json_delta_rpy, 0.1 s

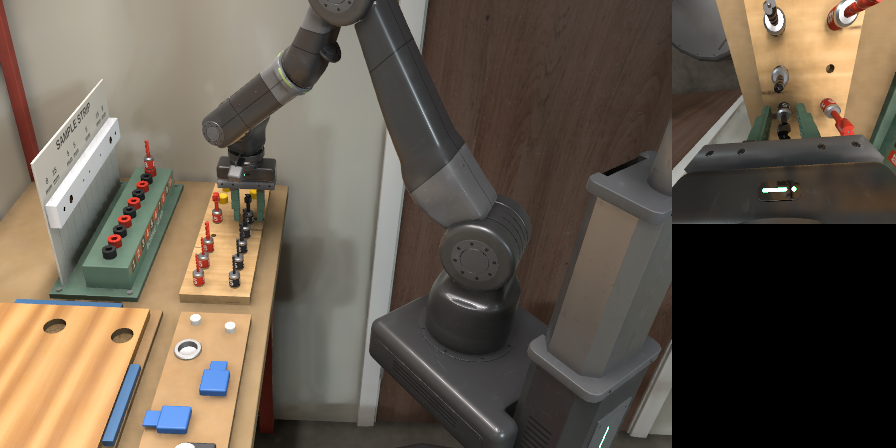R 527 160 891, 0 0 -100, 60 80 0, 36. Camera -431 684 1615, 65 -51 -56, -59 -81 5

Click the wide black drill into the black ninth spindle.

{"arm": {"grip": 0.00}}
